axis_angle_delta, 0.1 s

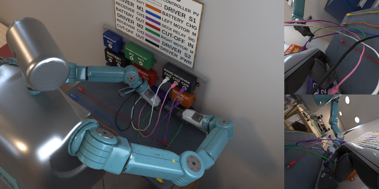R 504 -246 157, 24 50 -83, -15 86 48, 0, tips 17 36 107, 19 53 108, 6 44 67. L 531 -74 78, 31 0 -95, 0 100 0, 0, tips 19 -36 106, 19 -53 108, 7 -44 65. Base. Camera -295 -671 1308, 52 42 -74, 64 -77 0

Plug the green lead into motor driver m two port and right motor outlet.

right position: 0.0 0.0 0.0; thumb: 0.1 0.3 -0.2; index: 0.0 -0.2 -0.1; middle: 0.0 0.0 0.0
left position: -0.5 0.0 0.0; rotation: -1.00 0.04 0.00 2.9; thumb: 0.0 -0.4 -0.2; index: 0.0 0.4 -0.2; middle: 0.0 0.0 0.0
base: 0.0 0.0 0.0
